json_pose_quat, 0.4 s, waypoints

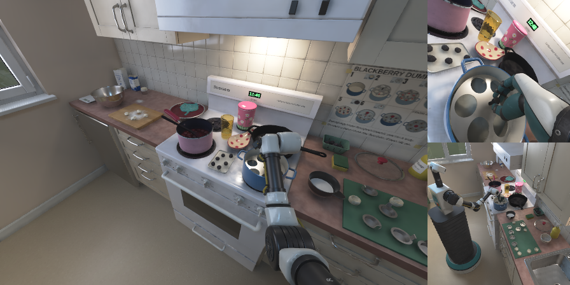R 639 -224 1015, 0 0 -100, 100 0 0, 9, tips 15 34 124, 24 59 125, 6 57 125, -10 43 56, -22 42 51. Base. Head 2 38. Camera 80 0 1564, 79 3 -62, 3 -100 0
{"arm": {"position": [0.639, -0.224, 1.015], "rotation": [0.002, 0.709, 0.705, -0.001], "gripper": 0.009, "thumb": [0.015, 0.034, 0.124], "index": [0.024, 0.059, 0.125], "middle": [0.006, 0.057, 0.125], "ring": [-0.010, 0.043, 0.056], "little": [-0.022, 0.042, 0.051]}, "base": [0.000, 0.000, 0.000], "head": [0.034, 0.664]}

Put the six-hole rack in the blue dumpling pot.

{"arm": {"position": [0.640, -0.224, 1.012], "rotation": [-0.001, 0.708, 0.706, 0.000], "gripper": 0.019, "thumb": [0.015, 0.028, 0.124], "index": [0.024, 0.065, 0.125], "middle": [0.006, 0.062, 0.125], "ring": [-0.010, 0.043, 0.055], "little": [-0.021, 0.042, 0.051]}, "base": [0.000, 0.000, 0.001]}
